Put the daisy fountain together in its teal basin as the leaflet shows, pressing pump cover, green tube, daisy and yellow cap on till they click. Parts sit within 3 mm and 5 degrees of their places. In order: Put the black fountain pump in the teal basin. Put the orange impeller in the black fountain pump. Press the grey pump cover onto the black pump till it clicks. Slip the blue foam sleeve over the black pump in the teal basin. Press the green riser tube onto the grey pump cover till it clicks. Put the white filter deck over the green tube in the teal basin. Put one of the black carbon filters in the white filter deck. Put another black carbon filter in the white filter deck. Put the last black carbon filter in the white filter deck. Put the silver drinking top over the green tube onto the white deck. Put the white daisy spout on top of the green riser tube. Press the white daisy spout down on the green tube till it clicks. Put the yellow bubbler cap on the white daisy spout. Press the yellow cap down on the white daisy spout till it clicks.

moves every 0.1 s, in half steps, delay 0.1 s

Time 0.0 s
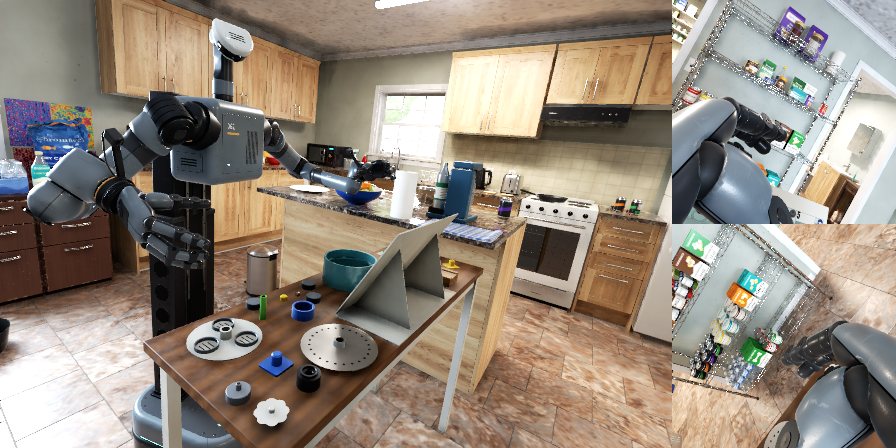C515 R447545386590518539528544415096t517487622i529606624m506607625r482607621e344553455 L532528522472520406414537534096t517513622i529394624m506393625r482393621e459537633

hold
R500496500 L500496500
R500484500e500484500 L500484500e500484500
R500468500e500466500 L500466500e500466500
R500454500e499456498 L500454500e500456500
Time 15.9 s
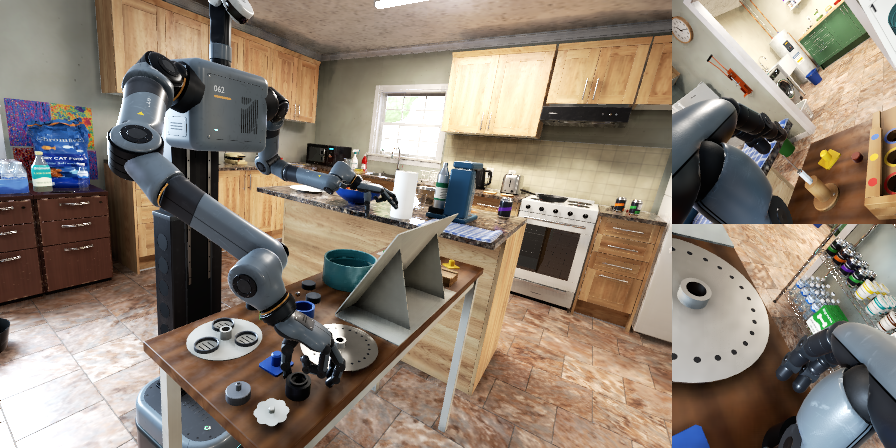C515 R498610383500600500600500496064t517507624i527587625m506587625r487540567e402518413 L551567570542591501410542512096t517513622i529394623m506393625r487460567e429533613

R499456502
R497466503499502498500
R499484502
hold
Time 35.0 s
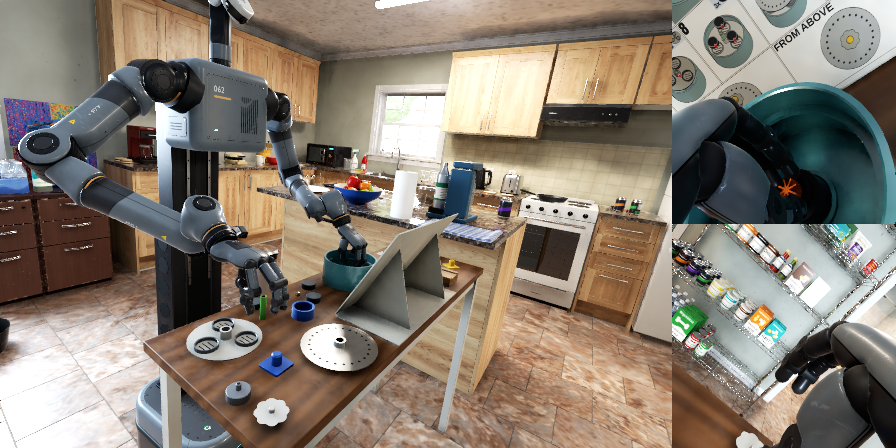C515 R475581386531590471576458450060t517509623i527585625m506586625r487540566e355526424 L520604507496600502415496553016t517469624i525437625m506437624r487458557e456543596

Lt500502500i500497500m500497500
Lt500507500i501493500m500493500r500501504
Li501495500m500496500r500501505
Lr500501505
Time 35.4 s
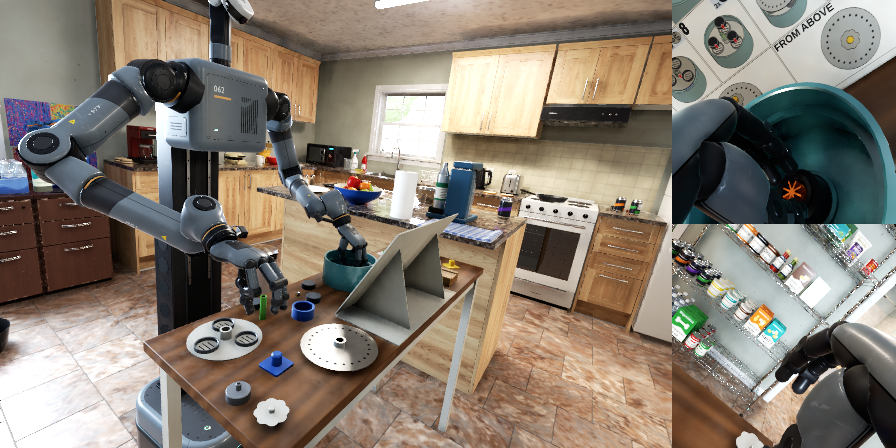C515 R475581386531590471576458450061t517508623i527585625m506586625r487540566e355526424 L520604507496600502415496553027t517475624i526431625m506431624r487459560e456543596

Lr500501505
Lr500501505
hold
hold
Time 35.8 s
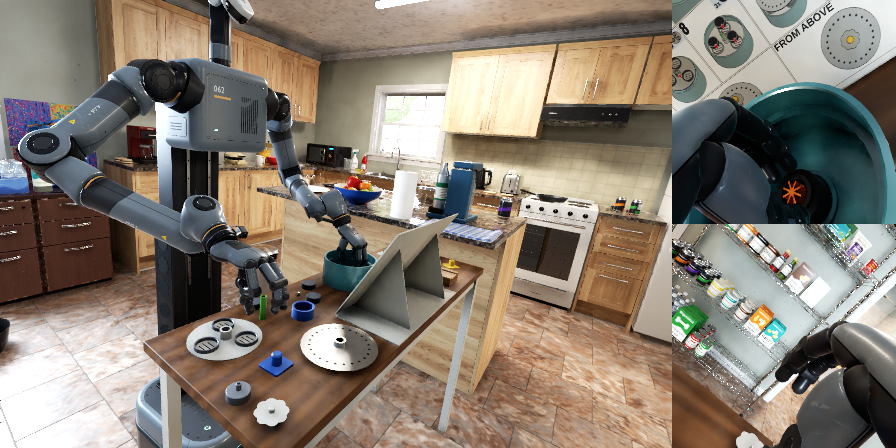C515 R475581386531590471576458450061t517508623i527585625m506586625r487540566e355526424 L520604507496600502415495553029t517476624i526431625m506431624r487460566e456543596

L500498500
L500496500
L500494500
L501478502
L501454502
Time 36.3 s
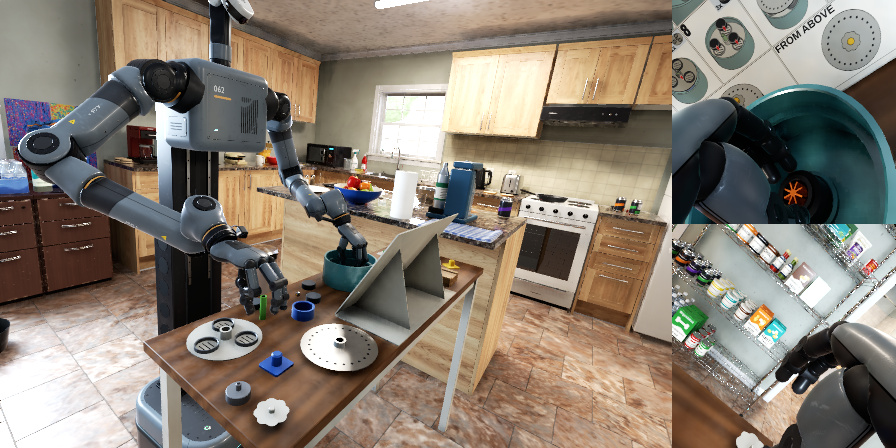C515 R475581386531590471576458450061t517508623i527585625m506586625r487540566e355526424 L520603507496600502415495553029t517476624i526430625m506431624r487460566e457542597

R499504496501496502500 L508434512499498496500e507486523
R495510491502488506500 L522422533495494489500e499480538
R492520481504476513500 L538432560491490482500e479476550
R487532470506462519500 L554458584488484474500e459474554
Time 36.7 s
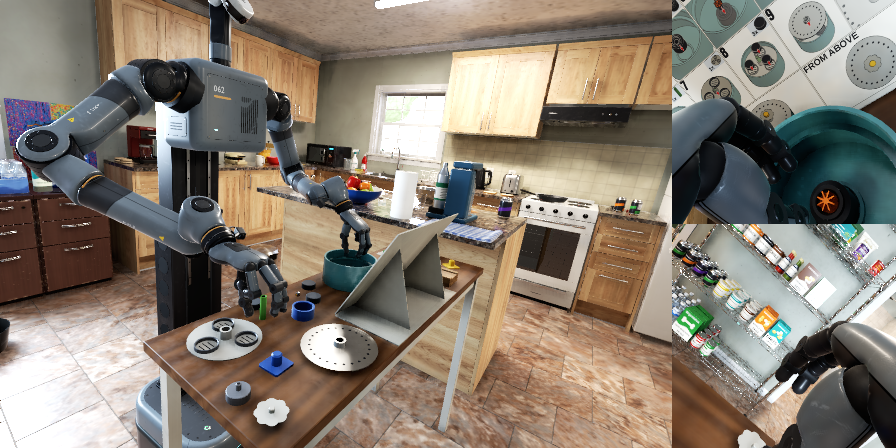C515 R474583385530592474580461455061t517508623i527585625m506586625r487540566e356521419 L524588512502600499413502550029t517476624i526430625m506431624r487460566e455538605

R485538465509454522500 L562478597490482472500
R485542463509452524500 L564488598492482473500
R487542462507452523500 L565490595495482476500
R485544465507454523500e584436453 L566490597496482478500
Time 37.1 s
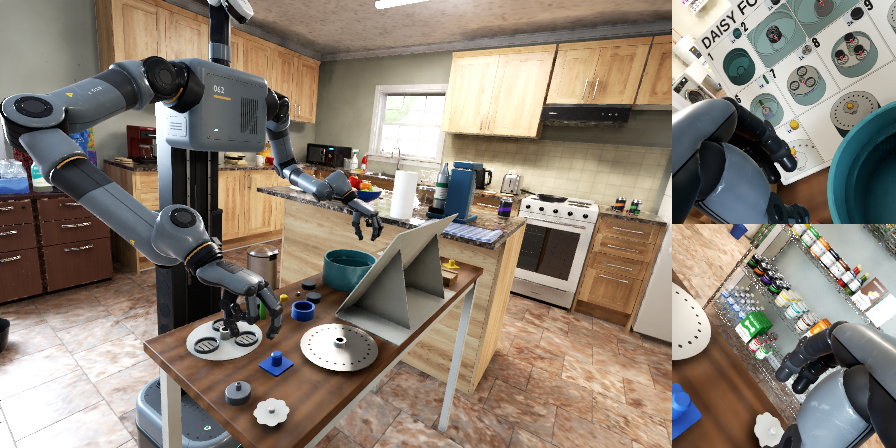C515 R471592378520597488596478484061t517508623i527585625m506586625r487540566e366504405 L538583532522597493410523537029t517476624i526430625m506431624r487460566e446534613

R487544468509456524500e591462469 L566492597498480478500
R491540478509458522500e588488487 L561492595500480479500
R496536487506464519500 L553492582501484483500
R498530494504472515500 L538492560500488487500
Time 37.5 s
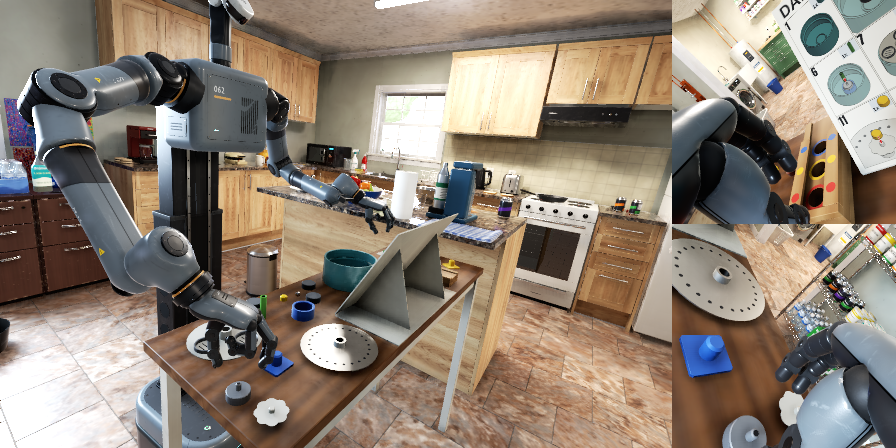C515 R468601372507600498598494516061t517508623i527585625m506586625r487540566e385501401 L553580553537593496410537524029t517476624i526430625m506431624r487460566e440534612

R500522500503482512500 L523496535500492492500
L511498516
hold
R500500500500500500500
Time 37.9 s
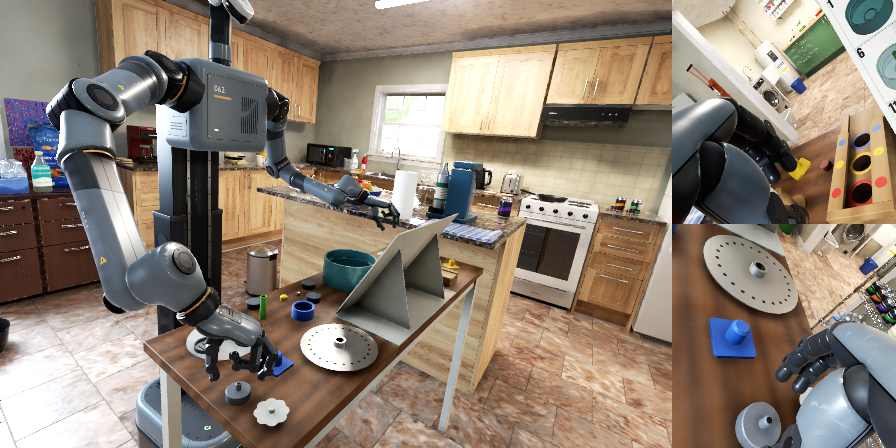C515 R468605372500600500596500527061t517508623i527585625m506586625r487540566e390503402 L558580560542591497411541520029t517476624i526430625m506431624r487460566e440535611

hold
hold
R500518500500508500500
R501536498500516500500
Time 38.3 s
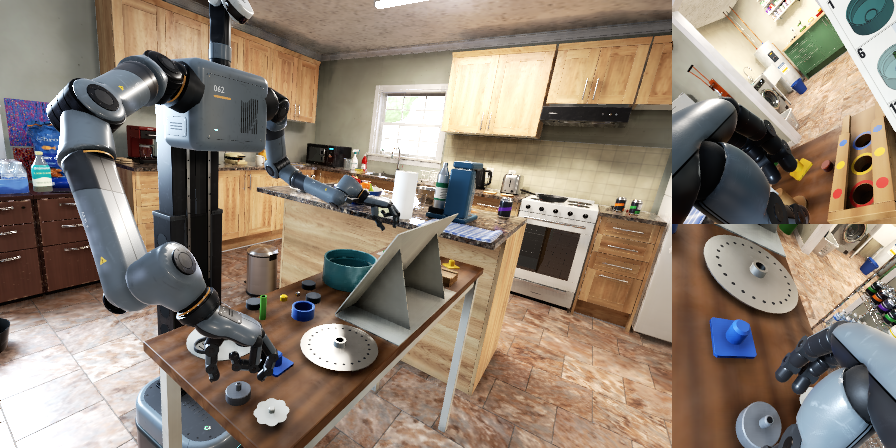C515 R468606372500600500596500526061t517508623i527585625m506586625r487540566e390504403 L558580560542591498411541520029t517476624i526430625m506431624r487460566e440536611

R499544498500512500500
R500540500
R501526502
hold
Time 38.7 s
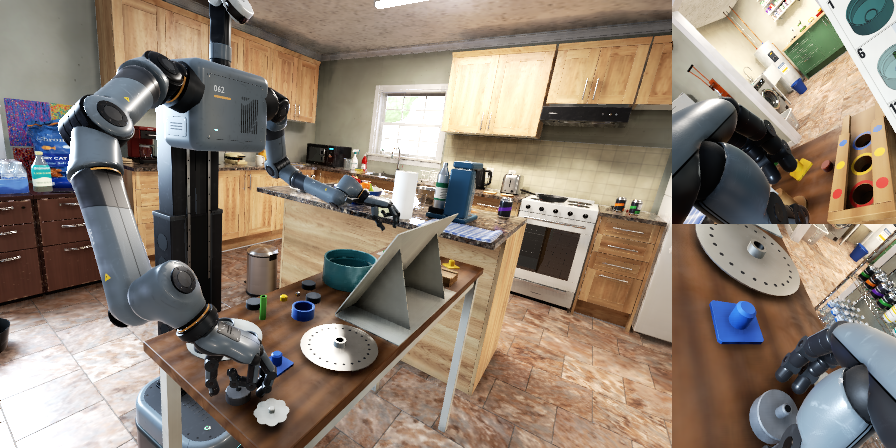C515 R468614372500600501598500520061t517508623i527585625m506585624r487540566e393510406 L558580560542591498411541520029t517476624i526430625m506431624r487460566e440536611

hold
Rt499500500
Rt499504500i500497500m500497500
Rt499509500i499491500m500492500
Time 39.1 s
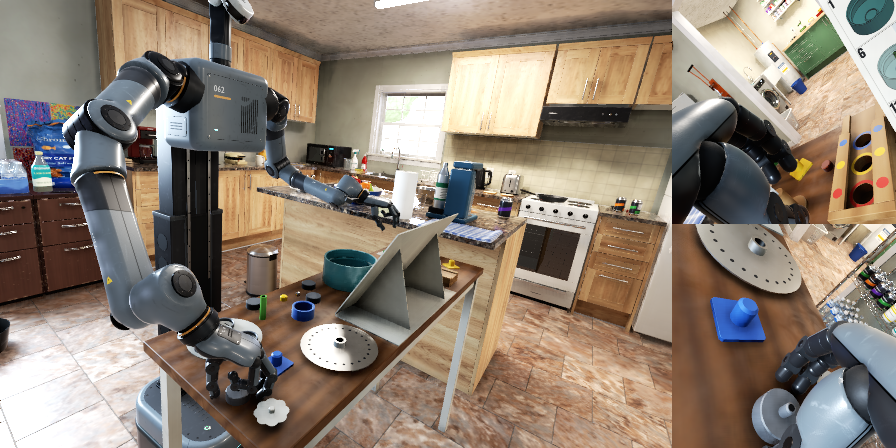C515 R468614372500600500598500519060t517508623i527584625m506585625r487540566e393510406 L558580560542591498411541520029t517476624i526430625m506431624r487460566e440536611

Rt500513500i499488500m500488500
Rt500512500i499488500m500488500
R500504500500500500500t501511500i499489500m500488500
Rt500510500i500495500m500495500
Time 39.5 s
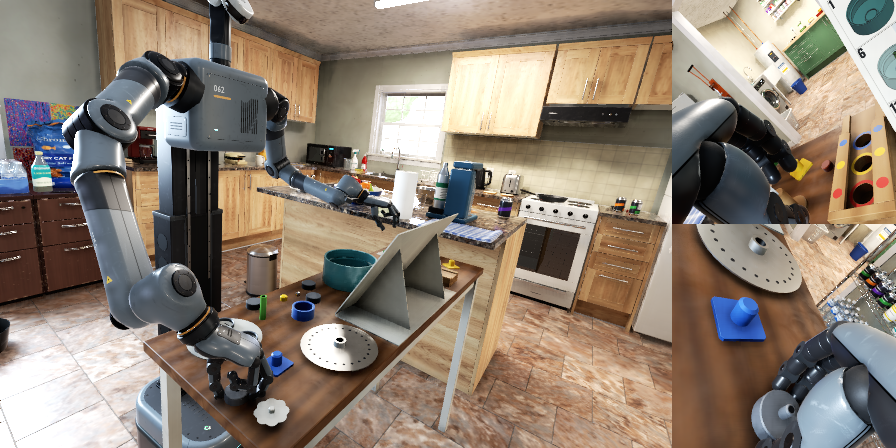C515 R468614372500600500598500519038t516517624i526571625m506571625r487540566e393510406 L558579560542591498411542520029t517476624i526430625m506431624r487460566e440536611

Rt501500500i500499500m500500499
R500502500t501511498i500495499m500496498r500500499
R504486505t502522495i499490497m500490496r500500497
R508466514t503529492i499486496m500487495
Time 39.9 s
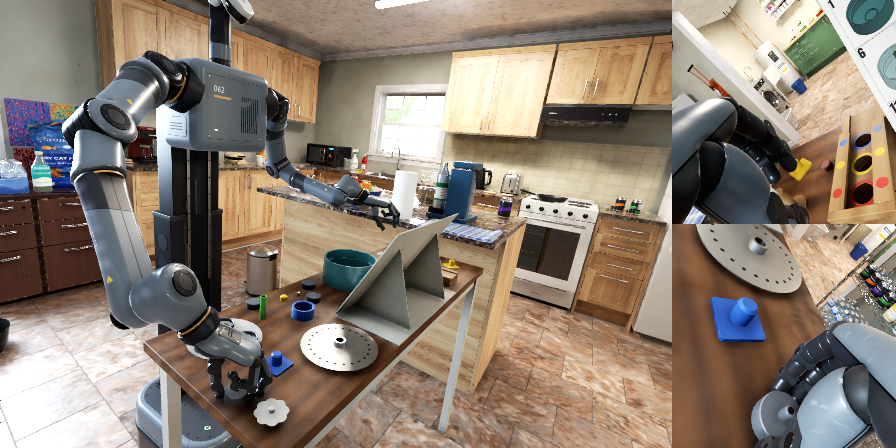C515 R468613372500600500598500519035t517519624i526570625m506570624r487540565e392509405 L558580560542591498411541520029t517476624i526430625m506431624r487460566e440536611

R518440532r500500497
R527428557t502528492i499484495m500485495r500500497
R538438579500498500500i499484496r500500497
R545456597r500500497
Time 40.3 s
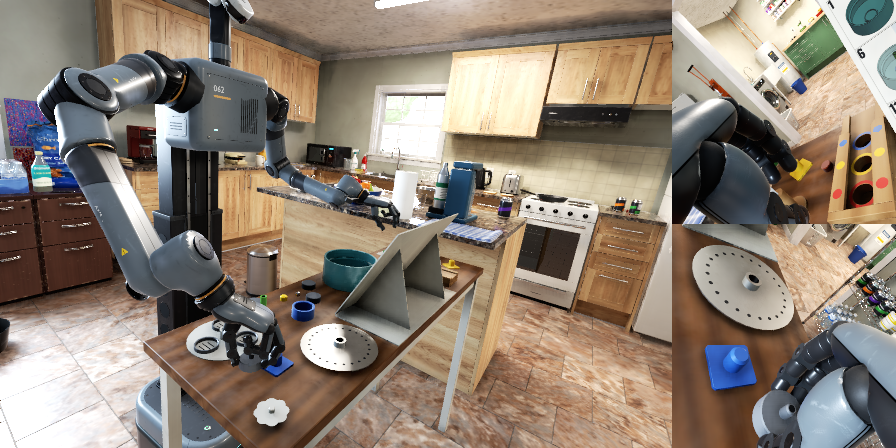C515 R474600384500600500598500520034t516519623i526569624m506570624r487540561e388496400 L558579560542591498411542520029t517476624i526430625m506431624r487460567e440536611

R548474607500498500500
R549484611502496499500t504529492r500501497
R547488609
R547488609501496502500
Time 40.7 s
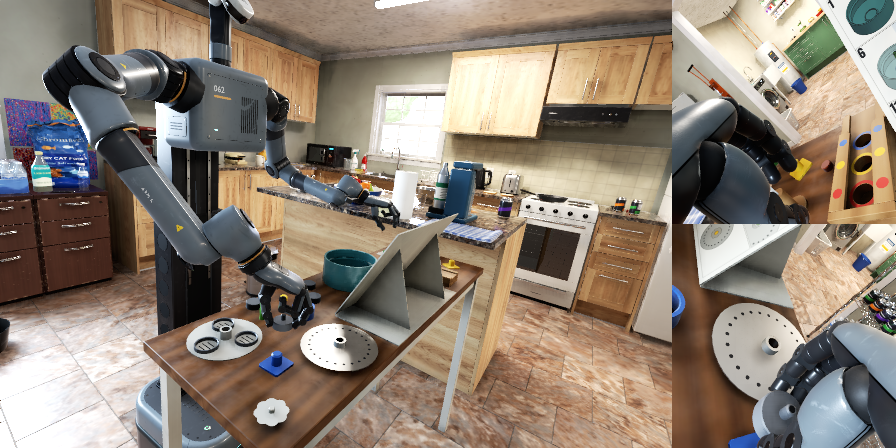C515 R485596407500600500598500521034t516519623i526569625m506570624r487541558e396489399 L558580560542591498411541520029t517476624i526430625m506431624r487460566e440536611

R547486611500496500500r500501499
R548484609500496500500
R548482607500494500500
R547480609500492500500
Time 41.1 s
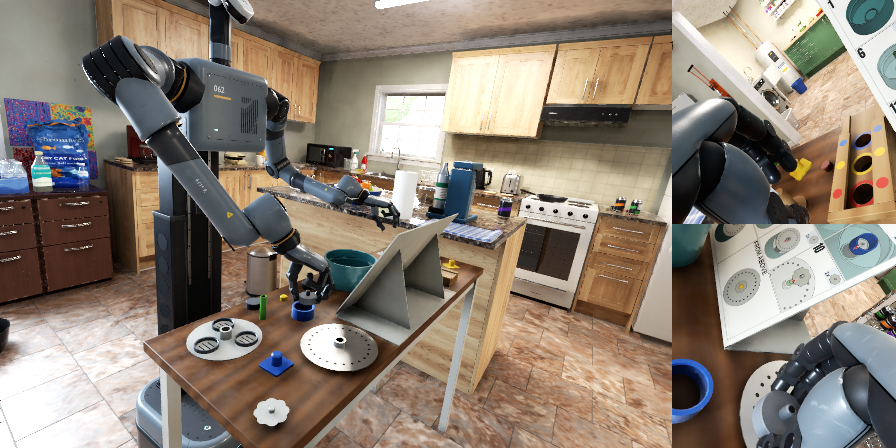C515 R496592431500600500597500525034t516519623i526569625m506569624r487542557e412483402 L558580560542591498411541520029t517476624i526430625m506431624r487460566e440536611

R541484613500494500500
R538488614500496500500
R534492615500496500500
R532494616e577488557
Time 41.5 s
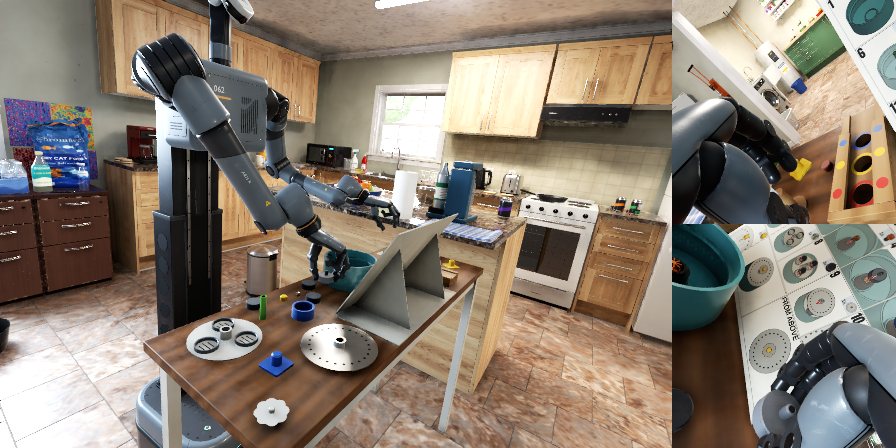C515 R504589456500600500596500529034t516519623i526569625m506569624r487542557e430479411 L558580560542591498411541520029t517476624i526430625m506431624r487460566e440536611

R532494616500498500500e578488567
R534494615e574492574
R534494617500498500500e564494577
R531498614e557504579
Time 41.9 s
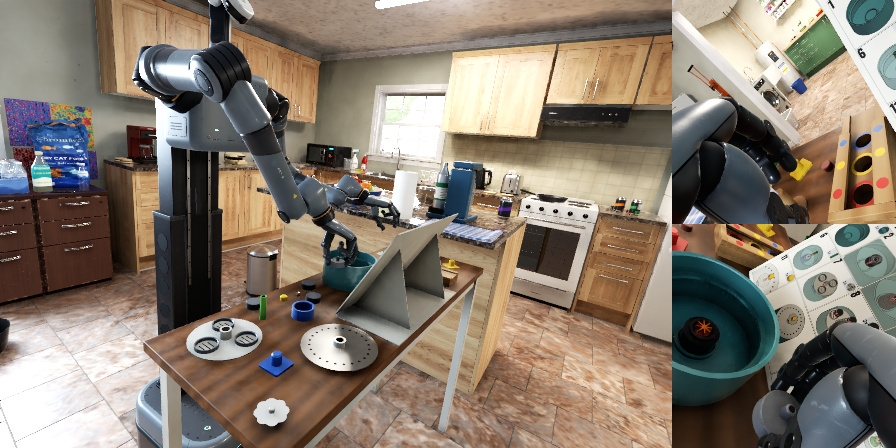C515 R512589482499600500595501530034t516519623i526569625m506569624r487542557e446477427 L558580560542591498411541520029t517476624i526430625m506431624r487460566e440536611

R532506609501498498500e549510583
R531522599e538532579
R527540579499498498500e519564559
R523552556e501582537
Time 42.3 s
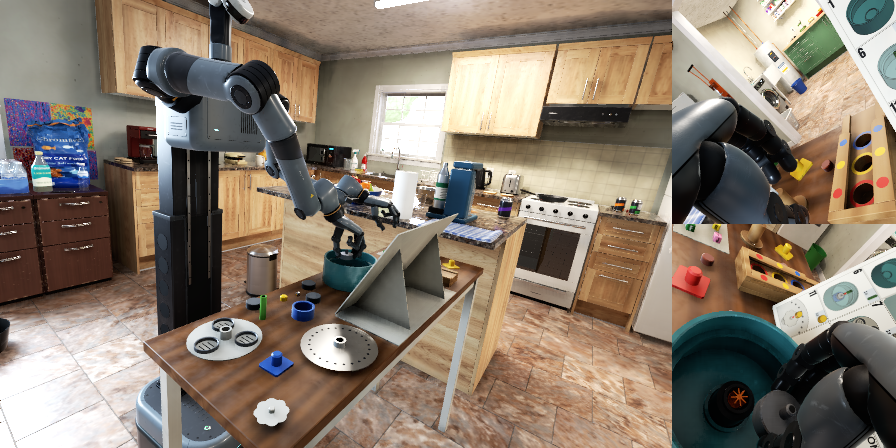C515 R519594504500600500595500531034t516519623i526569625m506569624r487542557e454484444 L558580560542591498411541520029t517476624i526430625m506431624r487460567e440536611

R515550531e489578520
R508540514e486562510
R503522503e490536503
Re498514501
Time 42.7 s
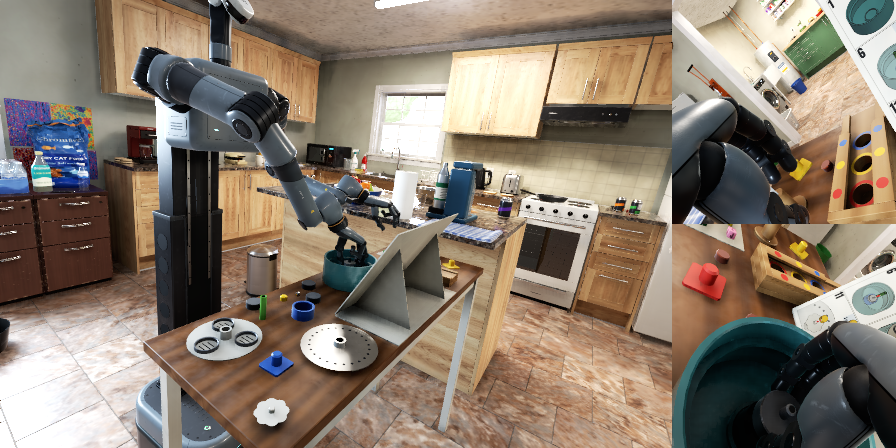C515 R521602509500600500595500531034t516519623i526569625m506569624r487542557e452497448 L558580560542591498411541520029t517476624i526430625m506431624r487460567e440536611

hold
R500500500
hold
R501504498502500501500e494510495
R503508497e493518496
